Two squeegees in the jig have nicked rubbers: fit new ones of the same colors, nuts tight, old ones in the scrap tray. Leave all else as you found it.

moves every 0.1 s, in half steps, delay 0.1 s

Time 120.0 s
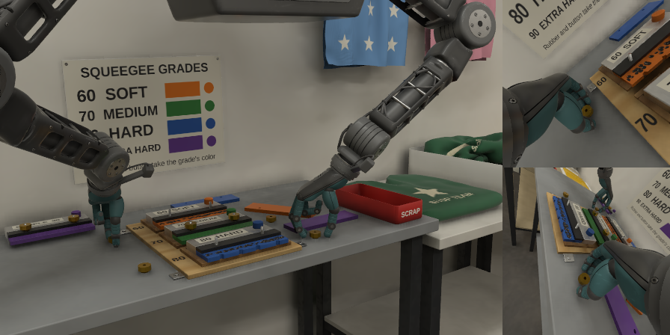C512 R532594520500600500401500517036t515521624i524572625m507572625r490540565e619490553 L423593523500600501536501407034t515479624i523429625m506430625r490459563e408503422

R500444500t500503500i500498500m500498500r500500501 L500444500t501490498i500504499m500504499r500500497e473472495
R498430499t500512500i500490500m500495500 L501428498t500500501i500500501m500500501r500500499
R497432498500504500500 L506432494t499499501i500503501m500504501r500500502
R494454494499512502500t499506500i500495500m500495500 L524454479501498498500t499499501
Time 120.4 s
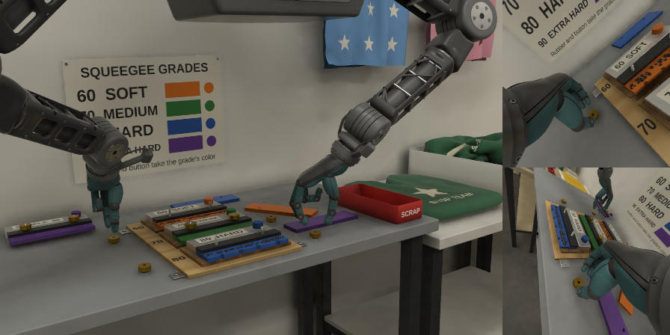C512 R532585520500600500401500517029t516524625i524568625m507569625r490540566e621486556 L423584523499600501536501407026t516473623i523431625m506432625r490459563e404498420

R487478490498524503500t499503500i500498500m500495500 L543480463502494497500t500496500i500506500m500506500
R480498486495534504500t500502499m500499500 L563498442503492495500t500495500i500506500m500504500
R478504482494540506500t501507498i499496499m500498499r500500499 L574504432504492493500t500496500
R475504483493544508500t500501500i500499500m500499500r500499500e495528443 L578504428505492491500t500496499i500503499m500503499e534480455
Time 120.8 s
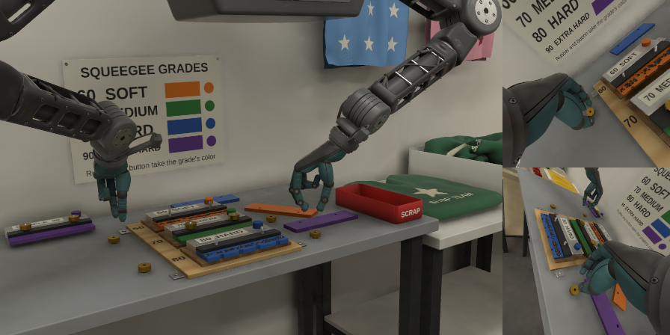C512 R530579518498600499405499531016t515532625i524561625m507563625r490540566e622485553 L431578516501600502539502408018t515471624i524437626m506438626r490460566e405494415

R475504483493544508500t500504499i499498499m500497499r500500499e491528441 L582504426503490490500t500498500i500501500m500501500e536480456
R474504482494544506500t500507498i499497499m500496499r500500497e489528437 L582504426503490490500e539480458
R475504483492544505500t500498501i500502501m500499501r500500501 L581504427502490492500
R476504481492544505500i501503501m500501501 L581506427504492493500
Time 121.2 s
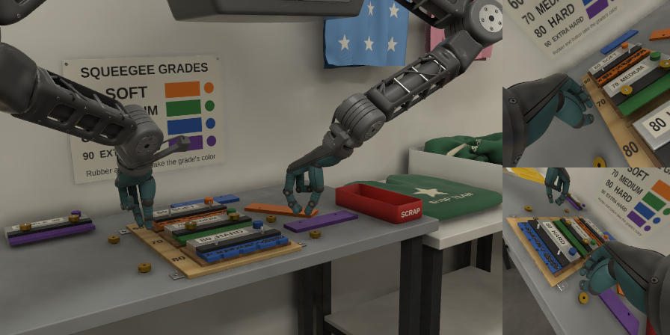C512 R525580515493600496418496558007t515537623i523558624m507560624r490540565e621491541 L447579502507600506545502411013t515467624i524439626m506439626r490460566e413490406

R475504483491544504500r500500502 L581504427504492493500
R478502482491540504500t500498500 L575504433502492492500
R480502486492536505500 L563502442502494492500e524488484
R488502493496524502500 L543502463503496495500e502496497
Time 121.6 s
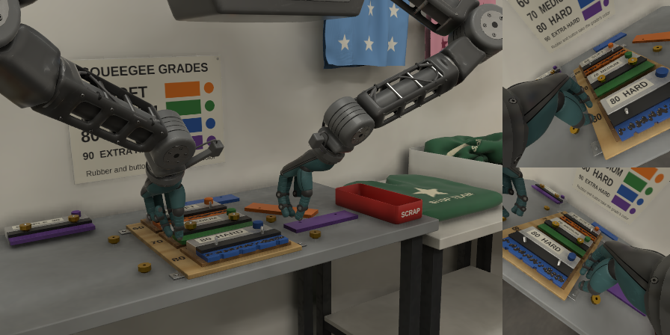C512 R520580511488599492437499578013t515533625i524561625m507561625r490540566e618495528 L461580489511599509550502413013t515467624i523439626m506439626r490460566e422486398

R491500495497512501500 L521502480501498498500e490502505
hold
hold
hold
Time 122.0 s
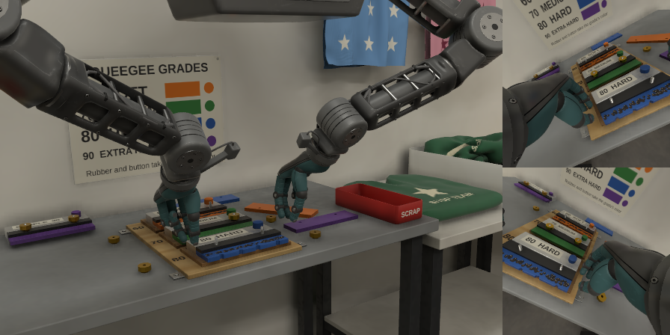C512 R518580509486599491449500586013t515533624i524561625m507561625r490540566e616496523 L469580482513599510552502415013t515467624i523439626m506439626r490460566e422486398

hold
hold
R500508500 L500506500
R500516500 L501514498
R500530500 L501528498
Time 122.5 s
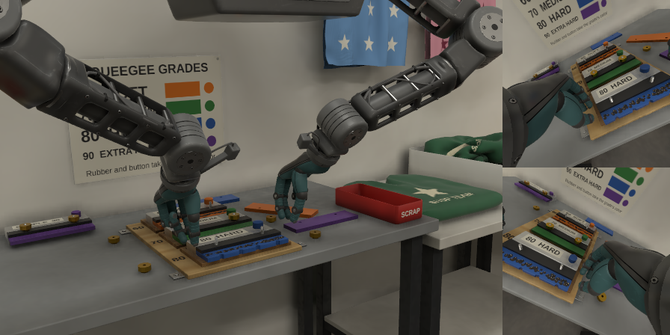C512 R518581509486599491449500586013t515533624i524561625m507561625r490540566e616497523 L469581482514599510552501415013t515467624i523439626m506439626r490460566e422486398

R498538499 L500538500
R498534499 L502534501
R496522500 L502522501
R495510497 L508510502
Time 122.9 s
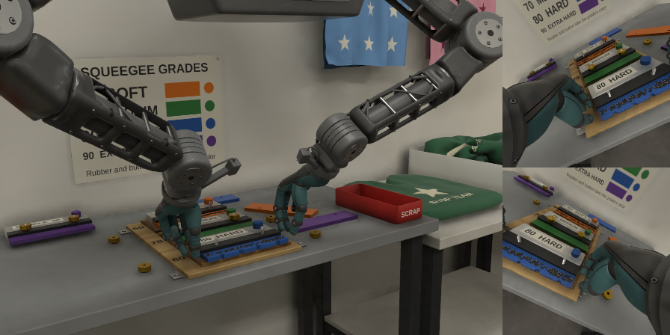C512 R517588509486599491449500586013t515533624i524561625m507561625r490540566e614499522 L469587482514599510552501415013t515467624i523439626m506439626r490460566e425489399

R490504494 L509504505
L509500505
R495500497
R498496496 L503496502i501499500
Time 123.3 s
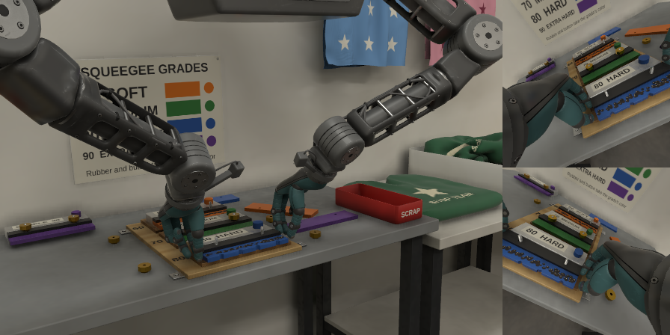C512 R516589509486599492449500586013t515533624i523560625m507561625r490540566e612500521 L470588483513599510552501415012t515467624i523440626m506439626r490460566e427491399

R498490496 L503490502501500498500i501498500
R498476496 L503476502
R497466498 L503464502
R497464498 L504462500
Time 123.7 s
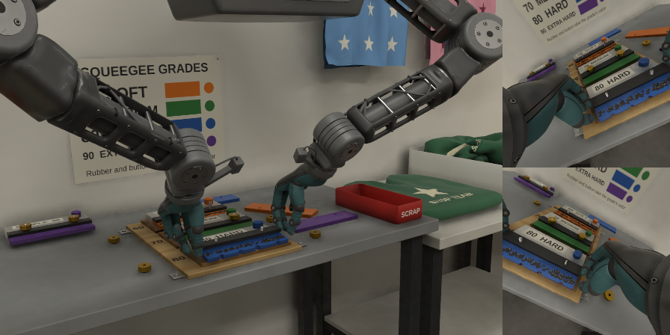C512 R516587508486599492449500586013t515533624i523560625m507561625r490540566e613500521 L470586483514599510552501415013t515467624i523440625m506439626r490460566e426490399

R497468498i501502501e509494508 L504470500i502498500
R498480496 L503480502
R498490496
hold
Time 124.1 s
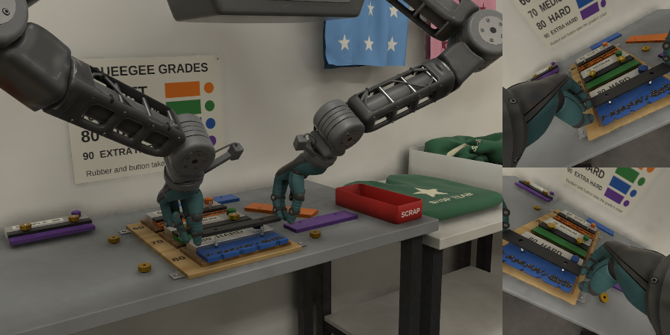C512 R516581509486599492449500586013t515533624i523561625m507561625r490540566e615498522 L470581483513599510552501415013t515467624i524440625m506439626r490460566e424487398

Li501498501
R497498498
Li501498501
hold
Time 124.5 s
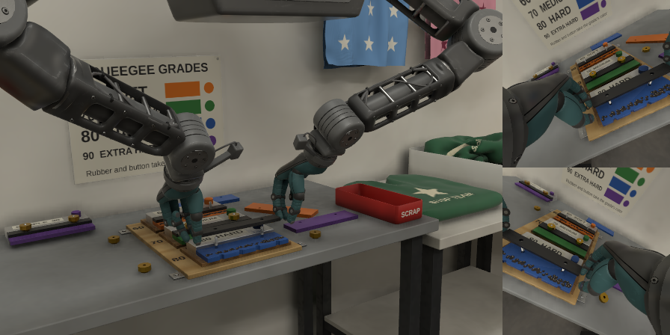C512 R516581508486599492449500586013t515533624i523561625m507561625r490540566e615498522 L470580483513599510552502415013t515467624i524439625m506439626r490460566e424487398

Ri502502500
hold
hold
hold
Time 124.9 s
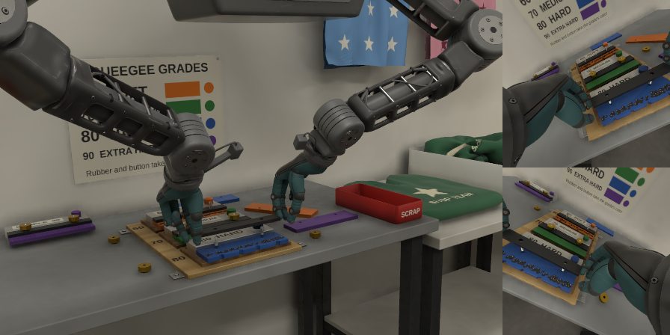C512 R516581508486599492449500586013t515533624i524561625m507561625r490540566e615498522 L470580483513599510552502415013t515467624i524439625m506439626r490460566e424487398

R492498505i501502501 L502498508
R486498515 L496498519
R472498539i501502501 L480498544
R458498561499498502500 L465498565501500498500
R444498581 L453498586e485538533
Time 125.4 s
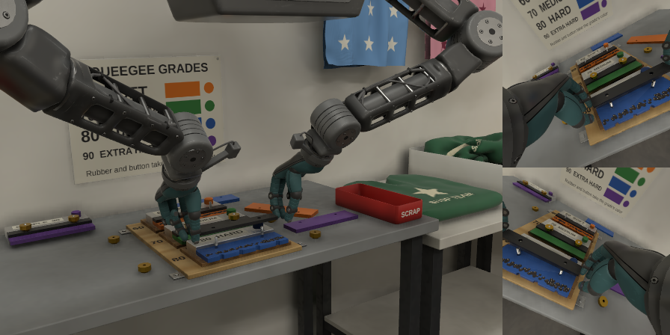C512 R514581512486599492449500586013t515533624i524561626m507561625r490540566e614499523 L468580486514599510552501415013t515467624i524439625m506439626r490460566e424488399

R441498590 L448498595e481542540
R439498594 L447498599e481546547
R439496594 L447498599e484546549
R439496594 L447498596e482546552
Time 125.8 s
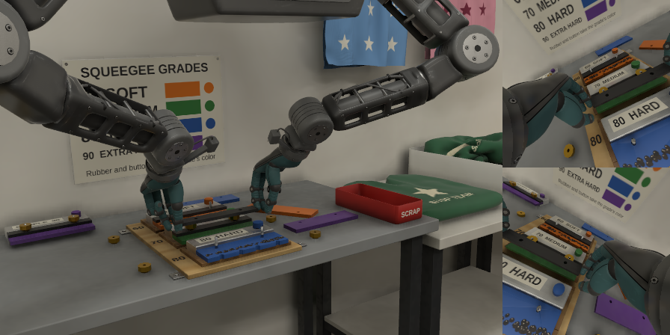C512 R504581529486599491449500586013t515533624i524561626m507561625r490540566e609505528 L458580503514599510553501415013t515467624i524439625m506439626r490460566e420496406

R441496590 L448496595e483544555
R448498578 L458496582e486538550
R459500560 L468500565500500500500e489528542
R475508534 L485508537i501499500e497520528
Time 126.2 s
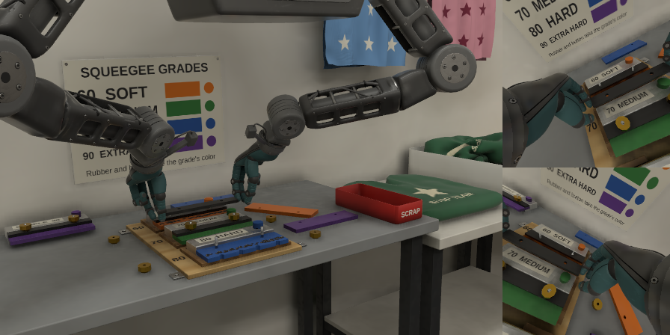C512 R493581547486599491449500586013t515533624i524561626m507561625r490540566e602512536 L447580521514599510553501415013t515467624i524439625m506439626r490460566e417504416

R487516513 L494518517
R496528500 L502530504
R498534496i501501500 L503534502
R497530498 L503528502
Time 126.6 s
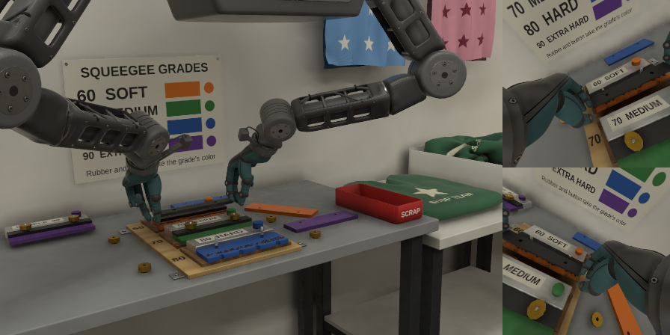C512 R490583552486599491449500586013t515533624i524561626m507561625r490540566e599514538 L444582526514599510553501415013t515467624i524439625m506439626r490460566e417507420

R497518498 L503518502
R500506500 L501508498
R506504501 L496502495i501499501
R511504504 L491500492
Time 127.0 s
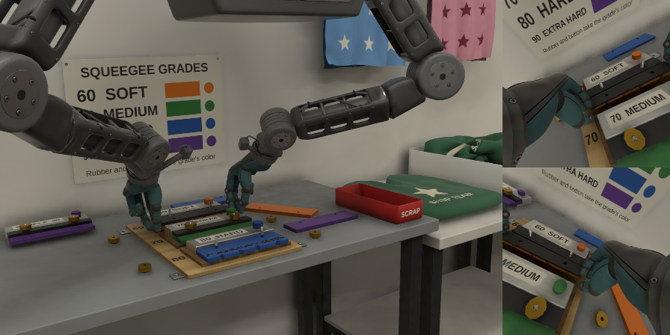C512 R490588552486599491449500586013t515533624i524560625m507561625r490540566e598515538 L444588526514599510553501415013t515467624i524439625m506439626r490460566e418509420

R515502507i501502500 L486498492
R512492507i499500500 L490492494i499501500
R505482503i499499500e509492512 L495484497i499501499
R501468498 L501468498
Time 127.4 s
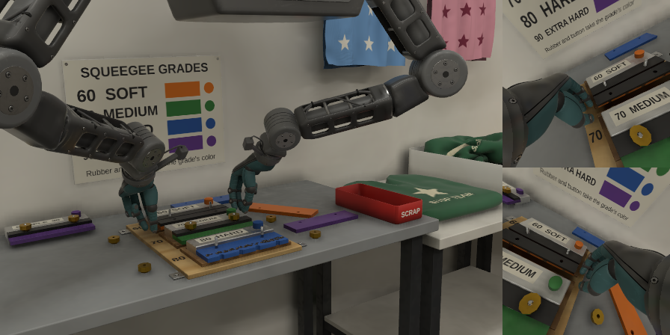C512 R493588553486599491448500586014t515533624i525562625m507561625r490540566e600513539 L442587525514599510553501415013t515467624i524438626m506439626r490460566e417507419

R504458493 L504458493
R515466474 L515466474
R527482451 L529484452
R542496427 L544496431e509468459
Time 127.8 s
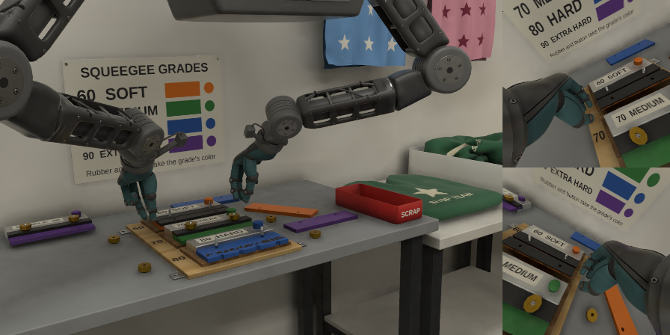C512 R494581551485599491448500586013t515533624i524561626m507561625r490540566e603511539 L443580523514599510553501415013t515467624i524439625m506439626r490460566e415504417

R548500412 L553498415e512462453
R552502405e534466462 L557500409
R553500404e532466463 L560500408
R555500405e529464464 L559500410
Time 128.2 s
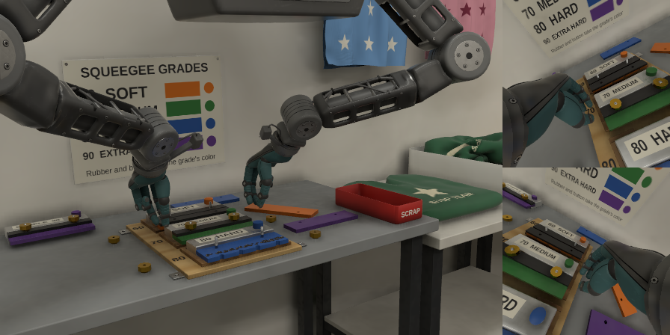C512 R503581535486599491448500586013t515533624i524561626m507561625r490540566e609505532 L453580507514599510553501415013t515467624i524439625m506439626r490460566e418497408

R553502404e525466462 L557500409
R551502407e521468466 L556502410
R549500415e518472471 L552502417500502500500
R535500437 L539500439
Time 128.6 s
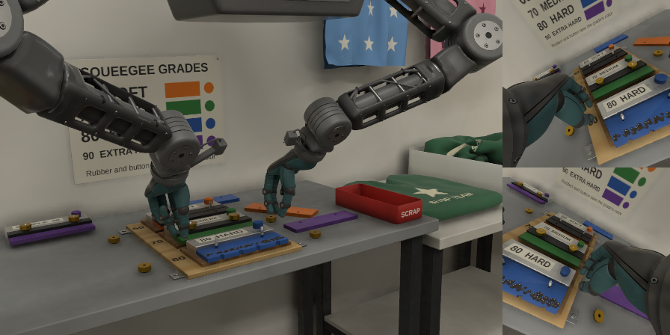C512 R513581516485599491448500586013t515533624i524561626m507561625r490540566e615498524 L465580489514599510553501415013t515467624i524439625m506439626r490460566e422488400

R522500460 L524500461e496490495
R509502485 L509500485e487500506
R503500495 Le485504510
hold
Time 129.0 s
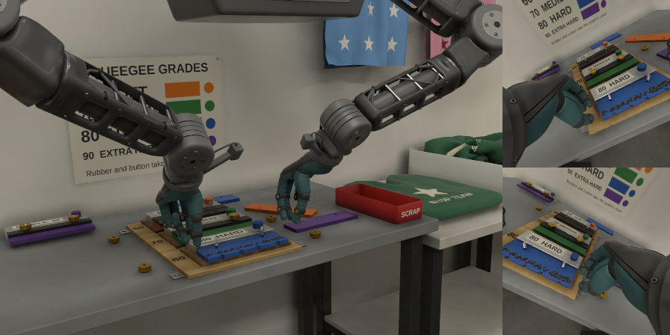C512 R519580507485599491448500586013t515533624i524561626m507561625r490540566e616496521 L470580480514599510552501415013t515467624i524439625m506439626r490460566e422486398

hold
hold
L500500500
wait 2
R500508500 L500508500
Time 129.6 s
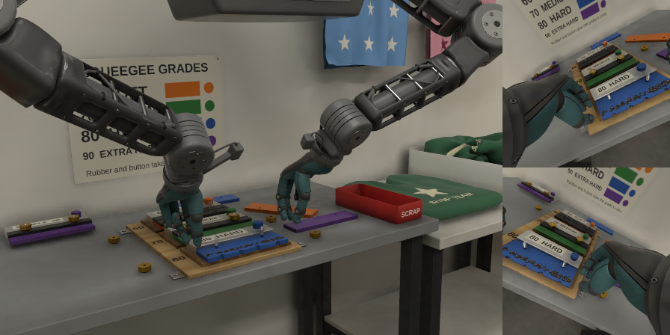C512 R519580507485599491448500586013t515533624i524561626m507561625r490540566e616495521 L470580480514599510552501415013t515467624i524439625m506439626r490460566e421486398

R500518500 L500518500
R502534501 L499536502
R502546501 L499546502
R499542502 L502542501
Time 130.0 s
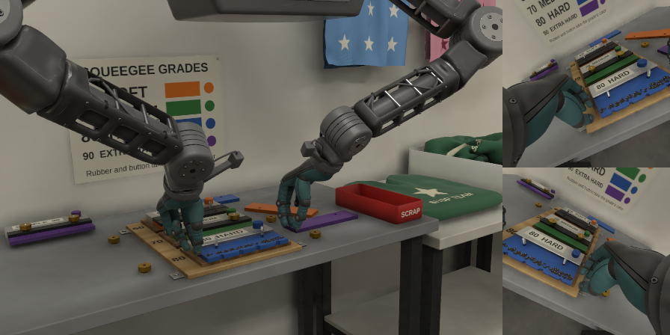C512 R519585507485599491448500586013t515533624i524561626m507561625r490540566e615497521 L470585480514599510552501415013t515467624i524439625m506439626r490460566e422487399

R497528501500502500500 L502528501
R493512496 L507512504
R491504492 L509504505
R491502492 L510502503
